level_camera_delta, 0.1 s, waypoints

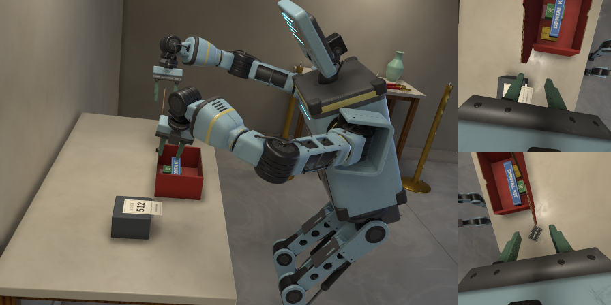R -165 582 1701, 2 95 -31, -100 -1 -9, 57. L -94 606 1276, -16 94 31, 99 15 5, 43. Base. Camera 1627, 6 41 91, 99 -15 0

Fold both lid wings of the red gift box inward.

R500500501500500500500 L465491508512495484500 B501500500
